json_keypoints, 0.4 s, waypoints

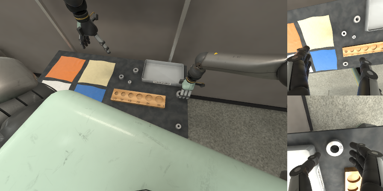R 559 -90 62, -1 0 -100, -97 -24 1, 76, tips 0 -48 145, 23 46 146, 0 46 146, -23 46 146. L 479 472 320, 0 0 -100, 0 -100 0, 126, tips 0 76 145, 23 -74 147, 0 -74 147, -23 -74 147. Base. Camera 113 27 736, 41 17 -90, 39 -92 0
{"right": {"points": [560.2, -89.9, 181.7, 605.7, -78.1, 61.3, 512.5, -101.1, 62.1], "thumb": [0.0, -47.9, 145.1], "index": [23.0, 45.9, 146.4], "middle": [0.0, 45.9, 146.4], "ring": [-23.0, 45.9, 146.4]}, "left": {"points": [478.9, 471.9, 439.9, 478.7, 398.6, 320.1, 478.6, 544.7, 319.8], "thumb": [0.0, 75.8, 144.9], "index": [23.0, -74.1, 146.5], "middle": [0.0, -74.1, 146.5], "ring": [-23.0, -74.1, 146.5]}, "base": [0.0, 0.0, 0.000]}

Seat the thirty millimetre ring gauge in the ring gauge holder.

{"right": {"points": [561.0, -89.9, 149.9, 606.9, -78.1, 29.6, 513.4, -101.2, 30.2], "thumb": [0.0, -47.5, 144.5], "index": [23.0, 46.3, 146.4], "middle": [0.0, 46.3, 146.4], "ring": [-23.0, 46.3, 146.4]}, "left": {"points": [478.6, 471.7, 440.0, 478.5, 398.5, 320.1, 478.4, 544.6, 320.0]}}
